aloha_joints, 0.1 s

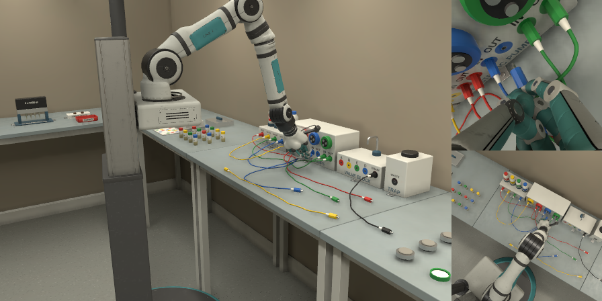R joints -7 53 113 -32 -25 -149, 639 125 56, 54 29 -79, -81 -8 -58, 20, tips 0 30 93, 9 -2 148, -4 -9 130, 7 -13 112, -9 -2 147. Torso joints 767. Base. Camera -125 -1477 578, 25 93 -27, 96 -27 -3
[-0.117, 0.921, 1.967, -0.558, -0.436, -2.607, 0.13, 0.000, 0.030, 0.093, 0.009, -0.002, 0.148, -0.004, -0.009, 0.130, 0.007, -0.013, 0.112, -0.009, -0.002, 0.147, 0.767, 0.000, 0.000, 0.000]

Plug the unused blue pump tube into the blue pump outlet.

[-0.123, 0.937, 1.926, -0.560, -0.413, -2.586, 0.16, 0.000, 0.027, 0.100, 0.003, -0.001, 0.144, -0.009, -0.012, 0.124, 0.010, -0.015, 0.105, -0.003, -0.002, 0.144, 0.767, 0.000, 0.000, 0.000]
